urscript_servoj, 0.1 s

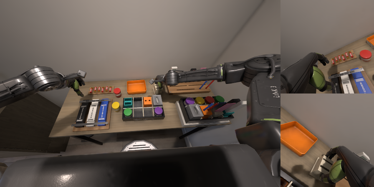R joints 90 40 -121 104 38 -50 87, 521 -164 70, 0 0 -100, 100 8 0, 54, tips 15 11 125, 24 80 126, 6 81 125, -10 40 66, -22 39 59. L joints 79 76 -84 131 49 -77 75, 427 305 202, 1 0 -100, -96 -26 -1, 63, tips 15 -8 124, 24 -86 126, 7 -86 125, -10 -40 66, -22 -39 60. Torso joints 464. Base. Head -3 56. Camera 94 -3 621, 56 -3 -83, -6 -100 0
servoj([1.5756, 0.7038, -2.1083, 1.8160, 0.6599, -0.8641, 1.5250]) # right
rq_move(112) # right
set_thumb([0.015, 0.011, 0.125]) # right
set_index([0.024, 0.080, 0.126]) # right
set_middle([0.006, 0.081, 0.125]) # right
set_ring([-0.010, 0.040, 0.066]) # right
set_little([-0.022, 0.039, 0.059]) # right
servoj([1.3831, 1.3207, -1.4591, 2.2940, 0.8583, -1.3493, 1.3176]) # left
rq_move(87) # left
set_thumb([0.015, -0.008, 0.124]) # left
set_index([0.024, -0.086, 0.126]) # left
set_middle([0.007, -0.086, 0.125]) # left
set_ring([-0.010, -0.040, 0.066]) # left
set_little([-0.022, -0.039, 0.060]) # left
set_torso([0.464])
set_base([0.000, 0.000, 0.0000])
set_head([-0.0598, 0.9725])

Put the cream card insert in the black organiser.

rq_move(158) # right
set_thumb([0.016, 0.031, 0.122]) # right
set_index([0.023, 0.071, 0.124]) # right
set_middle([0.006, 0.070, 0.123]) # right
set_ring([-0.010, 0.040, 0.063]) # right
set_little([-0.021, 0.040, 0.056]) # right
set_thumb([0.015, -0.008, 0.125]) # left
set_middle([0.006, -0.086, 0.125]) # left
set_ring([-0.010, -0.040, 0.065]) # left
set_little([-0.022, -0.039, 0.059]) # left
set_base([0.000, 0.000, 0.0001])
set_head([-0.0600, 0.9715])
